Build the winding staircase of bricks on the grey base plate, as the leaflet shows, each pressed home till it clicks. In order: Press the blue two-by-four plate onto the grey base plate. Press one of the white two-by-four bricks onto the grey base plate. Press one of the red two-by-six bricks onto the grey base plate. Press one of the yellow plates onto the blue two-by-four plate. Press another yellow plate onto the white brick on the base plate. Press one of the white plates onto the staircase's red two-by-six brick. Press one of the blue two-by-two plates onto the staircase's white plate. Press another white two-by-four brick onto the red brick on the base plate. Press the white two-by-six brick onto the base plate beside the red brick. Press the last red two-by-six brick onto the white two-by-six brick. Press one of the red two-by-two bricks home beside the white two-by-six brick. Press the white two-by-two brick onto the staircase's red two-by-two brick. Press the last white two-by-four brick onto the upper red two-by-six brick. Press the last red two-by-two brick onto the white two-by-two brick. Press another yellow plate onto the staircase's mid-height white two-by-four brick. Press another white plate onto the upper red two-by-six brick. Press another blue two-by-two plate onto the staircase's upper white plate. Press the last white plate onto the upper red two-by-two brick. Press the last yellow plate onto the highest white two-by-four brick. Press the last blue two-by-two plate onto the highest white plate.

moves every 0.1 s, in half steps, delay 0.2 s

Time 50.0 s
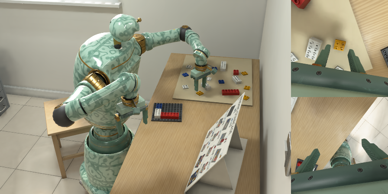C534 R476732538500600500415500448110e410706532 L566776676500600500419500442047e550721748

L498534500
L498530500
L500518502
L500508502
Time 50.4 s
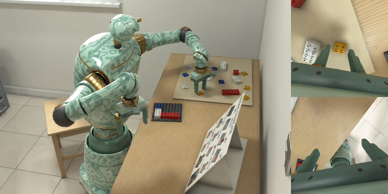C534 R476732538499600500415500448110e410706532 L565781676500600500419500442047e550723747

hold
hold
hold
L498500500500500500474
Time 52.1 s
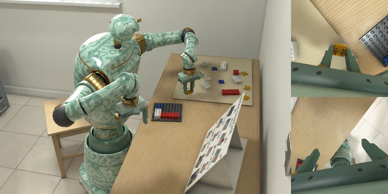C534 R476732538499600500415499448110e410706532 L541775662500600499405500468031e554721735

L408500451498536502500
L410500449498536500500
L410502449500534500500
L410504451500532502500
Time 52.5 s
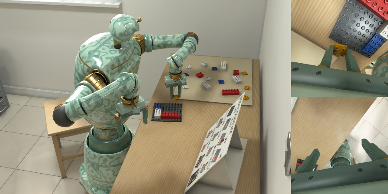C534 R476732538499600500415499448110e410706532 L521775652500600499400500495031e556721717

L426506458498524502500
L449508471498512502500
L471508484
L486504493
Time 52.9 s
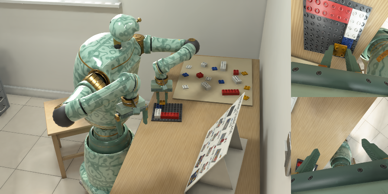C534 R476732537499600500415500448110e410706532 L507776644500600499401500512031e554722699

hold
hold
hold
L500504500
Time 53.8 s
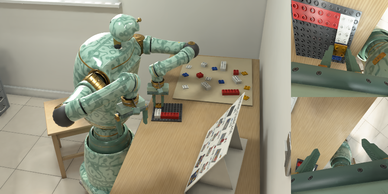C534 R476732538500600500415500448110e410706532 L504779642499600499401499512031e554725697

L498504500
L500504500
L500504500
L500506500
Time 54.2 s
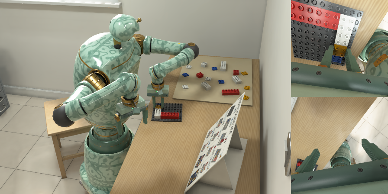C534 R476732538500600500415500448110e410706532 L504781642499600499401499512031e554725697

L498510500
L498514500
L498516500
L500514500
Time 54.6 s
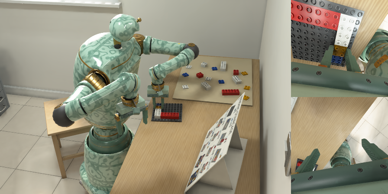C534 R476732538500600500415500448110e410706532 L504782642499600499401499512031e553726697

hold
L500514500
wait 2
L500506502
L500500502500500500510
L498498502500500500509
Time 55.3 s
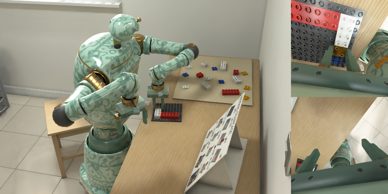C534 R476732538500600500415500448110e410706532 L504782642499600499401499512031e553726697

hold
hold
L502496500
L506484500500500498500
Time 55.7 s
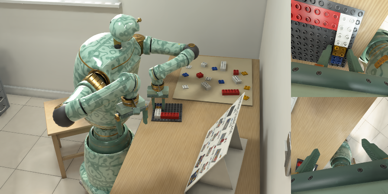C534 R476732538500600500415500448110e410706532 L504782642499600499401499512040e553726697

L516472501498500496500
L548466506494496494500
L577468512490492493506
L589476515490488493500
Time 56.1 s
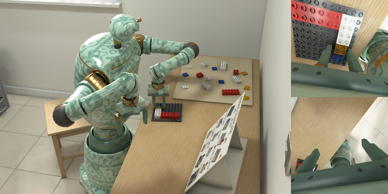C534 R476732537500600500415500448110e410706532 L509777642502600497401502511040e555722701

L585486512492484494500
L581494512492482494500e503502560
L581498512490480493500
L581498512490480494500
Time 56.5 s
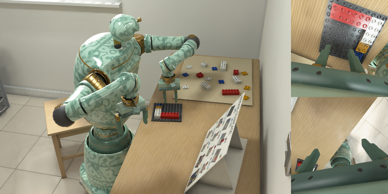C534 R476732537500600500415500448110e410706532 L528774645507599491400507499046e556720716

L581498512490480494500
L579498512490482494500
L581498512490482493500
L581498512490482495500
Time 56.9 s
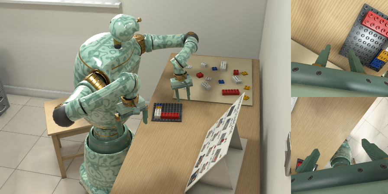C534 R476732538500600500415500448110e410706532 L545774647512598485402510485046e556721727

L581498512490480495500
L581498512488480495500
L579498512488482495500
L579498512488482495500
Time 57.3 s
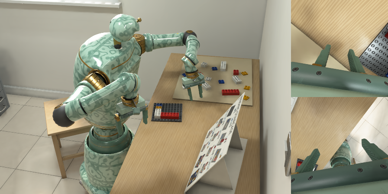C534 R476732538500600500415500448110e410706532 L563774650517596480405511470046e554722734

L579498512488482495500
L581498512488482497500
L581498512488482497500
L581498512488482497500
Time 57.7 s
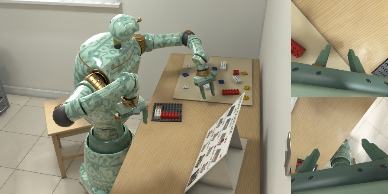C534 R476732538500600500415500448110e410706532 L578774652522594475410510458046e553725738

L582496510488482495500
L580498510486482495500
L580498510486482497500
L581498512486482497500
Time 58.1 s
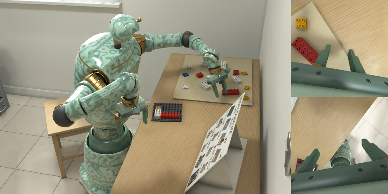C534 R476732538500600500415500448110e410706532 L598773654528591469417507445046e553727738

L582498510486484497500
L587500512486486497500
L591500513486490495500
L574504508490494494500
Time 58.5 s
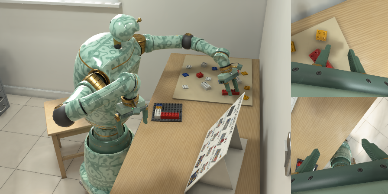C534 R476732538500600500415500448110e410706532 L614774657532588465424502436046e554729735

L548508504494498494500
L522504501
hold
hold
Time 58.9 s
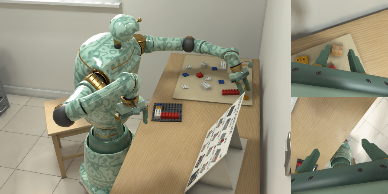C534 R476732538499600500415500448110e410706532 L628775658535585461426500433046e555731730

hold
L498504500
L496512498
L496524498
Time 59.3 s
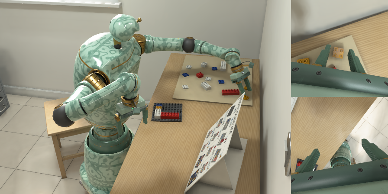C534 R476732538500600500415500448110e410706532 L628775658536585461426500433046e554731730

L498532498
L500530500
L500518500
L498508502
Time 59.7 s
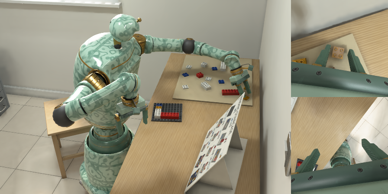C534 R476732538499600500415500448110e410706532 L627781658536585461426500433046e554734729

hold
hold
L500498500
L500498500500500500474
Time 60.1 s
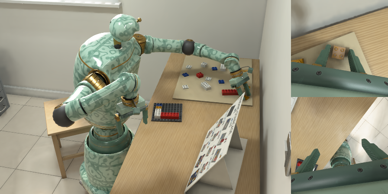C534 R476732538500600500415500448110e410706532 L627783658536585461426500433046e554734729

hold
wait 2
L498496500
L498484500
L500470502
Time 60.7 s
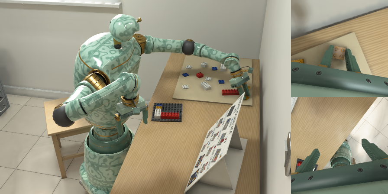C534 R476732538499600500415500448110e410706532 L627782658536585461426500433031e554734729

L496456502
L490448501
L462458506
L431472509
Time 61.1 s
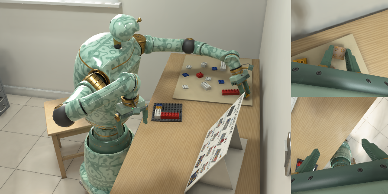C534 R476732538499600500415500448110e410706532 L627775658536585461426500433031e554730731

L409486513
L399492515
L393498515
L393502515
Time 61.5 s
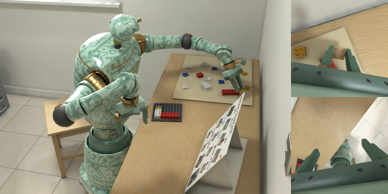C534 R476732538499600500415500448110e410706532 L612770660537584461426501433031e551729744

L393508515
L395518515
L405534513
L419548510
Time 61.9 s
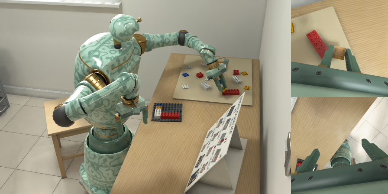C534 R476732538499600500415500448110e410706532 L590771663537584461426501433031e546730755

L450546505
L478538503
L494524502500500500500
L498512500
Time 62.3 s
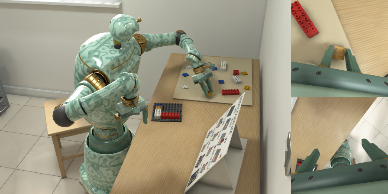C534 R476732538499600500415500448110e410706532 L576779665536585461426500433031e543733759

L498506500
hold
hold
L500502500500500500515
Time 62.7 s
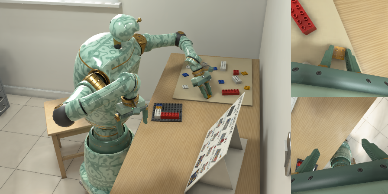C534 R476732538500600500415500448110e410706532 L576782665536585461426500433031e543734759

hold
hold
hold
L498498502502500500500
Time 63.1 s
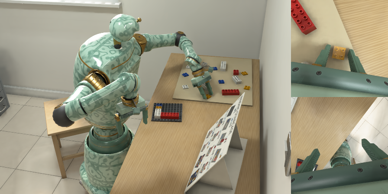C534 R476732538499600500415500448110e410706532 L576782665536585460426500433046e543734759

L498498502504500502500
L498500500508500506500
L500502502513500513500
L500502502519500519500
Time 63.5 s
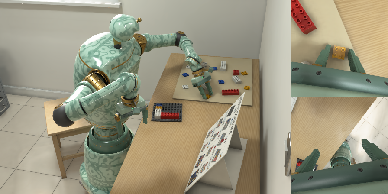C534 R476732538500600500415500448110e410706532 L576783665533587464426500433046e543734758

L498502502523500521500
L498502502525498523500
L496500504525498523500
L496498504525500523500
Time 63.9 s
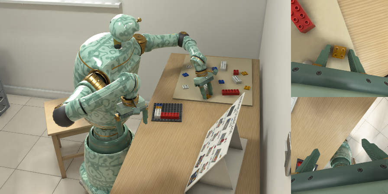C534 R476732538499600500415500448110e410706532 L576783666520595478426500433046e548731749

L498498502523500521500
L498498502521500519500
L498498502517500515500
L498496502512500509500
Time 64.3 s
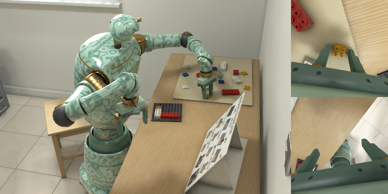C534 R476732538499600500415500448110e410706532 L575783666505600495426500433046e553727740

L498498502506500504500
hold
hold
hold
